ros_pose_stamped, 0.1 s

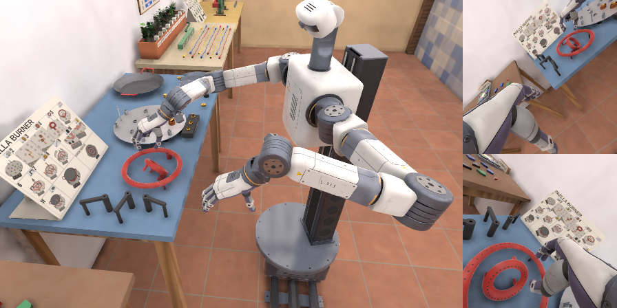R 681 -11 131, 21 5 -98, 95 22 21, 46, tips 15 18 124, 24 78 126, 6 79 125, -10 40 66, -21 39 60. L 420 410 223, 0 0 -100, -94 34 0, 96, tips 15 12 123, 21 -106 124, 4 -106 125, -13 -107 122, -28 -104 102. Base. Camera 489 931 819, -11 -77 -63, -99 14 -1
right_pose: {position: {x: 0.6812, y: -0.0106, z: 0.1315}, orientation: {x: 0.618, y: 0.779, z: 0.082, w: 0.067}}
right_gripper: {position: 0.0460}
right_thumb: {thumb_x: 0.0148, thumb_y: 0.0175, thumb_z: 0.1245}
right_index: {index_x: 0.0236, index_y: 0.0776, index_z: 0.1256}
right_middle: {middle_x: 0.0064, middle_y: 0.0794, middle_z: 0.1253}
right_ring: {ring_x: -0.0101, ring_y: 0.0403, ring_z: 0.0659}
right_little: {little_x: -0.0212, little_y: 0.0388, little_z: 0.0602}
left_pose: {position: {x: 0.4204, y: 0.4097, z: 0.2226}, orientation: {x: -0.574, y: 0.819, z: -0.001, w: 0.000}}
left_gripper: {position: 0.0960}
left_thumb: {thumb_x: 0.0151, thumb_y: 0.0120, thumb_z: 0.1231}
left_index: {index_x: 0.0211, index_y: -0.1057, index_z: 0.1242}
left_middle: {middle_x: 0.0040, middle_y: -0.1062, middle_z: 0.1253}
left_ring: {ring_x: -0.0125, ring_y: -0.1069, ring_z: 0.1215}
left_little: {little_x: -0.0281, little_y: -0.1044, little_z: 0.1022}
base: {forward: 0.0000, left: 0.0000, turn_left: 0.000}

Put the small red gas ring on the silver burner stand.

right_pose: {position: {x: 0.6766, y: -0.0072, z: 0.1278}, orientation: {x: 0.586, y: 0.794, z: 0.129, w: 0.094}}
right_gripper: {position: 0.0419}
right_thumb: {thumb_x: 0.0149, thumb_y: 0.0186, thumb_z: 0.1245}
right_index: {index_x: 0.0236, index_y: 0.0745, index_z: 0.1256}
right_middle: {middle_x: 0.0064, middle_y: 0.0757, middle_z: 0.1252}
right_ring: {ring_x: -0.0101, ring_y: 0.0404, ring_z: 0.0658}
right_little: {little_x: -0.0210, little_y: 0.0388, little_z: 0.0600}
left_pose: {position: {x: 0.4202, y: 0.4097, z: 0.2225}, orientation: {x: -0.574, y: 0.819, z: -0.001, w: 0.000}}
base: {forward: 0.0000, left: 0.0001, turn_left: 0.000}
